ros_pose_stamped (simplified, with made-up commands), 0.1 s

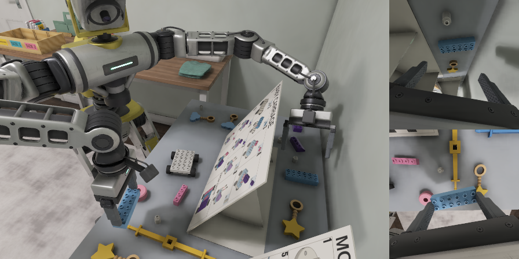R 400 -210 112, 0 0 -100, 58 -81 0, 89. L 621 270 102, 30 -57 -77, 95 22 22, 110. Base. Camera 744 -332 574, -55 57 -61, 72 70 0
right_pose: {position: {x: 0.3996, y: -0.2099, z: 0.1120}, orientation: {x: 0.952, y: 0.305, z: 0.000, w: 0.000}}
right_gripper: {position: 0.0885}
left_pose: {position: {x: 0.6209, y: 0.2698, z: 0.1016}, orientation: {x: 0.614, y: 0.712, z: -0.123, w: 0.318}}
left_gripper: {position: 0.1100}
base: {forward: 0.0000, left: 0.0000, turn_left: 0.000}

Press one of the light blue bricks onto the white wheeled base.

right_pose: {position: {x: 0.3997, y: -0.2100, z: 0.1119}, orientation: {x: 0.952, y: 0.306, z: -0.001, w: 0.000}}
right_gripper: {position: 0.0784}
left_pose: {position: {x: 0.6306, y: 0.2668, z: 0.0772}, orientation: {x: 0.554, y: 0.748, z: -0.154, w: 0.331}}
base: {forward: -0.0002, left: 0.0000, turn_left: 0.000}
